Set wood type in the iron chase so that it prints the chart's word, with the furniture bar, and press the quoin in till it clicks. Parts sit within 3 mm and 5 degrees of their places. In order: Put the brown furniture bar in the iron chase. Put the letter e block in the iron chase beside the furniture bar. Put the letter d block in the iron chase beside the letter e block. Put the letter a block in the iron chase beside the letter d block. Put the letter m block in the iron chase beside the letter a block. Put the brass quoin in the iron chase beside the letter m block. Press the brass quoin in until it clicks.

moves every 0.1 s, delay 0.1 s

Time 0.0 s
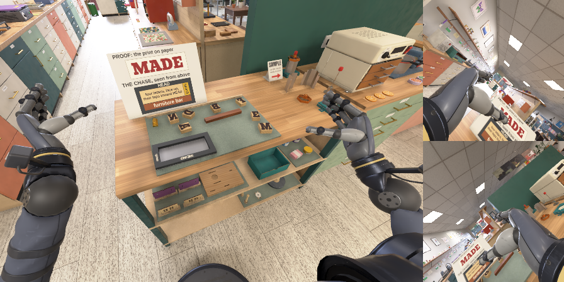C547 R569563334420489559559466573096t515488623i521606624m504606625r487607622l472604602e607606216 L414554336522487597593533483096t515512623i521394624m504394625r487393622l472396602e401623231 E488547

hold
B500500503
B501500512
B502500525
L499500500 B503500537
R498500501 L498500500 B505500547
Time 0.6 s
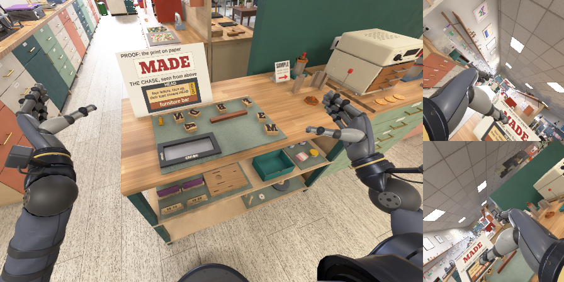C547 R568563334420489559559466573096t515488623i521606624m504606625r487607622l472604602e607606216 L413554336522487597593533483096t515512623i521394624m504394625r487393622l472396602e401623231 E488547

L498500499 B506500556
B506500564
R499500500 B506500570
B506500574
B507501576
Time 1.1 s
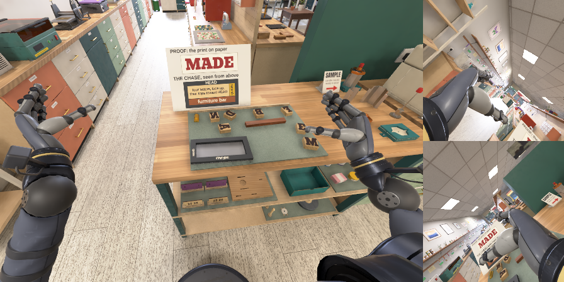C547 R568563334420489559559466573096t515488623i521606624m504606625r487607622l472604602e606607216 L413554336522487597593533483096t515512623i521394624m504394625r487393622l472396602e401623231 E488547

B507501577
B507501575
B507501571
B506500566
B505500559
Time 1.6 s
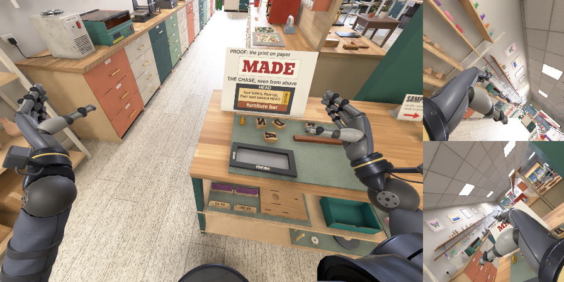C547 R568563334420489559559466573096t515488623i521606624m504606625r487607622l472604602e607607216 L413554336522487597593533483096t515512623i521394624m504394625r487393622l472396602e401623231 E488547

B505500550
B504500540
R501500500 B503500529
L501500500 B501500517
R502500499 L502500501
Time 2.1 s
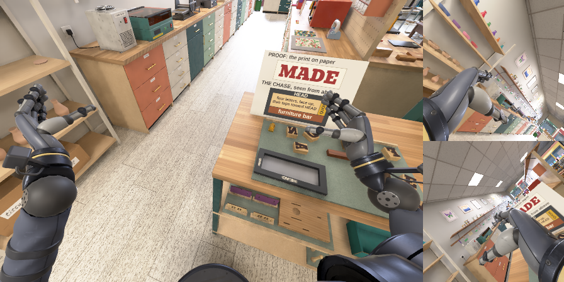C547 R568563334420489559559466573096t515488623i521606624m504606625r487607622l472604602e607607216 L413554336522487597593533483096t515512623i521394624m504394625r487393622l472396602e401623231 E488547

hold
R501500499
hold
hold
hold
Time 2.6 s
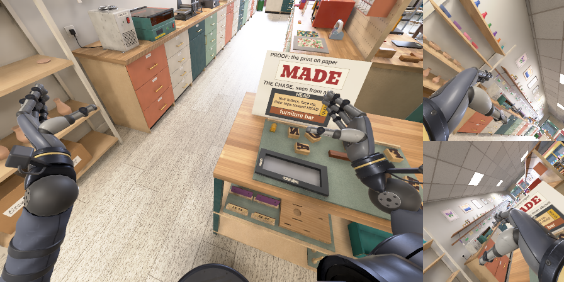C547 R569563334420489559559466573096t515488623i521606624m504606625r487607622l472604602e608606215 L414554336522487597593533483096t515512623i521394624m504394625r487393622l472396602e402623231 E488547

L500499499
hold
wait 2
E488500
E462500
E429500
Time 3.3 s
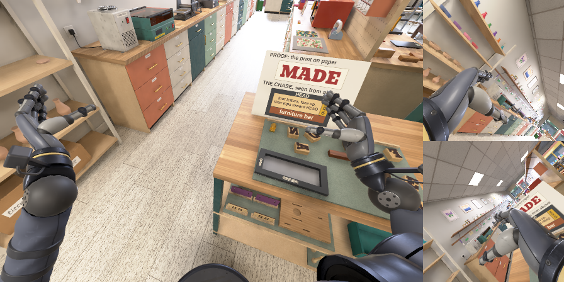C547 R566563336419489557557466575096t515488623i521606624m504606625r487607622l472604602e608606218 L411554334520487597593533486096t515512623i521394624m504394625r487393622l472396602e401623229 E487547

E401500
E389500
E395500
E420500
hold
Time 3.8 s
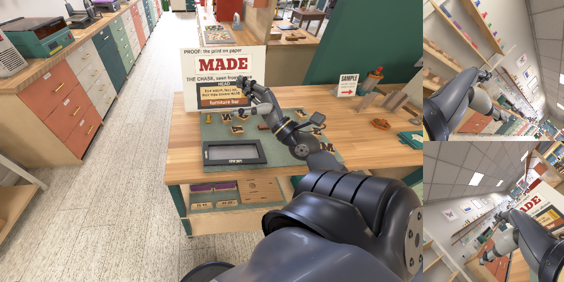C547 R505563355401489510513466593096t515488623i521606624m504606625r487607622l472604602e600606273 L371554277469487594588533533096t515512623i521394624m504394625r487393622l472396602e415623181 E457547

hold
hold
hold
hold
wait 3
Ri498500500m500487500r500495501
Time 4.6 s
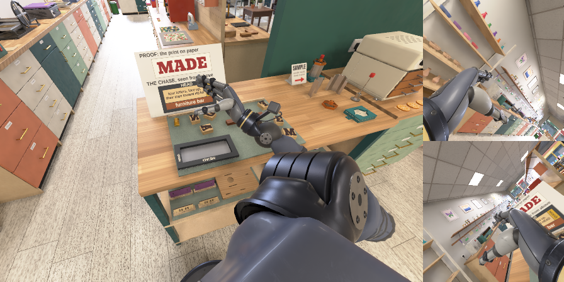C547 R492563355401489499502466594096t515488623i521606624m504606625r487607622l472604602e594606284 L367554262459487590584533543096t515512623i521394624m504394625r487393622l472396602e421623172 E451547

Ri496500500m500461491r500472499l501485506
Ri495500500m501444468r501440477l505454502
Rm502455454r502443452l507438477
Ri498500500m502479461r505469448l506455454
Rr502494470l504484459
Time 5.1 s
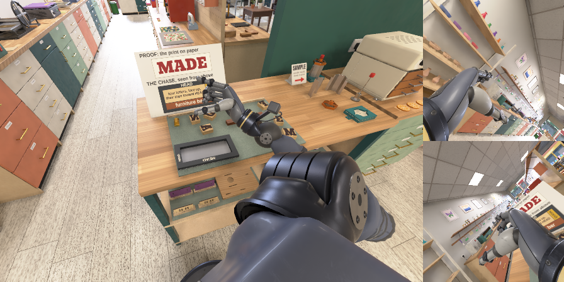C547 R492563355401489499502466594071t515488623i516604624m506544581r490540577l478539581e594606284 L367554262459487590584533543096t515512623i521394624m504394625r487393622l472396602e421623172 E451547

Rr500499493l500499480
Rr500500498l501500497
Rr500500498l501500497
Re491510496
Rl500500498e481521491
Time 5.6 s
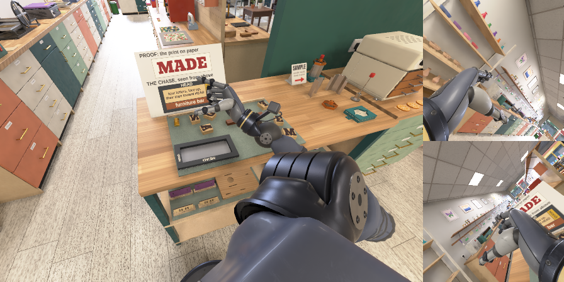C547 R492563355401489499503466594072t515488623i515606624m506544575r490540567l479539560e593608284 L367554262459487590584533543096t515512623i521394624m504394625r487393622l472396602e421623172 E451547

Rl500501500e473527489
Re469528489
Rt500502501i500498501e467527490
R505504506500499496500t500510502i500490502e483513498
R513510513499499492500t500512501i500488501
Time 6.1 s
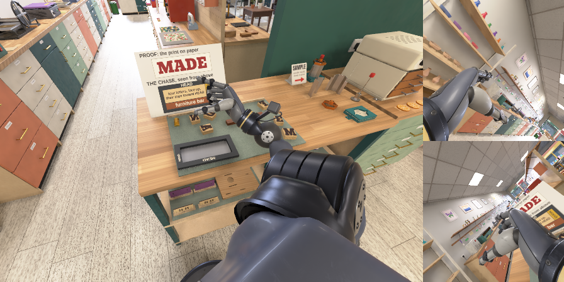C547 R493563356400491498501466594067t515490624i515601625m506544575r490540567l479540560e579620279 L367554262459487590584533543096t515512623i521394624m504394625r487393622l472396602e421623172 E451547

R523517522498499486500t500513501i500489500
R530523530498499481500i500494499
R534525535496498475500i500491499
R535526537493498470500t500503498i500489500
R535527538493498471500t500507499i500489500
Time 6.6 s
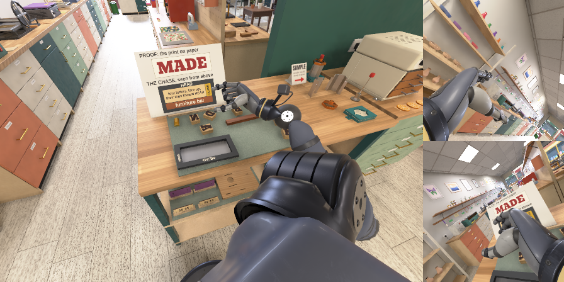C547 R508577372405530494486476596044t515505625i515583625m506544575r490540567l479540560e594606289 L367554262459487590584533543096t515512623i521394624m504394625r487393622l472396602e421623172 E451547

R535528538496498475500t500510500i500495500
R535528537498497477500t500511500i500495500
R535529537498497478500t500506500i500492499m500500499r500500499l500500499
R535529538499498478500t500499500i500499500l500499500
R534529537499498478500t500499500i500499500
